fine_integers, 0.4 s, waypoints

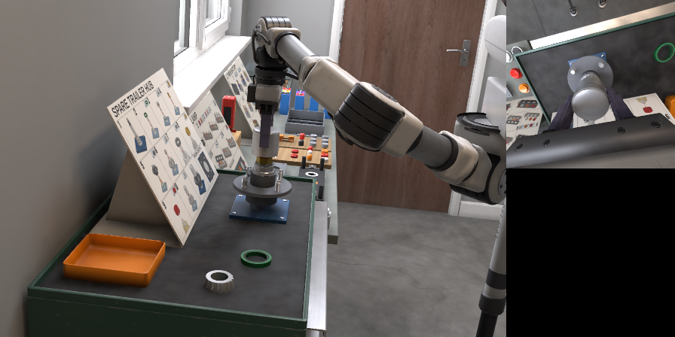R 678 -87 172, 0 0 -100, 0 100 0, 57. Base. Camera 582 1265 567, 8 -94 -33, -99 -11 7
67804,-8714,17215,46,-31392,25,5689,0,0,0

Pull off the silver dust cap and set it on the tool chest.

69130,-2984,17442,35,-31375,-5,4724,-7,2,0
